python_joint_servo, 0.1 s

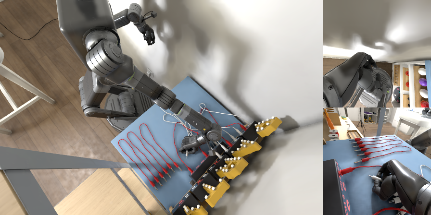R joints 35 13 56 50 -59 -105 159, 262 -586 -4, -16 -40 -90, -93 38 0, 0, tips 18 35 105, 19 57 107, 7 43 69, -9 40 61, -21 39 55. L joints -16 12 -18 141 5 -100 89, 261 114 110, 3 -64 -77, -54 -66 53, 8, tips 18 -31 106, 18 -63 108, 7 -44 74, -10 -41 66, -21 -39 60. Torso joints 362. Base. Camera 77 -608 940, 13 33 -94, 95 -30 3
right.servo_j([0.614, 0.223, 0.975, 0.873, -1.036, -1.829, 2.767])
right.gripper.move(0.000)
right.move_thumb(0.018, 0.035, 0.105)
right.move_index(0.019, 0.057, 0.107)
right.move_middle(0.007, 0.043, 0.069)
right.move_ring(-0.009, 0.040, 0.061)
right.move_little(-0.021, 0.039, 0.055)
left.servo_j([-0.273, 0.210, -0.314, 2.454, 0.084, -1.748, 1.548])
left.gripper.move(0.008)
left.move_thumb(0.018, -0.031, 0.106)
left.move_index(0.018, -0.063, 0.108)
left.move_middle(0.007, -0.044, 0.074)
left.move_ring(-0.010, -0.041, 0.066)
left.move_little(-0.021, -0.039, 0.060)
torso.move(0.362)
base.move(0.000, 0.000, 0.000)

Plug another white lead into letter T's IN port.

right.servo_j([0.615, 0.223, 0.975, 0.871, -1.036, -1.828, 2.768])
right.move_thumb(0.018, 0.040, 0.103)
right.move_index(0.019, 0.052, 0.105)
right.move_middle(0.007, 0.043, 0.066)
right.move_ring(-0.009, 0.040, 0.059)
right.move_little(-0.021, 0.040, 0.053)
left.move_index(0.018, -0.064, 0.108)
left.move_middle(0.007, -0.043, 0.074)
left.move_ring(-0.010, -0.040, 0.065)
base.move(0.000, 0.000, 0.001)
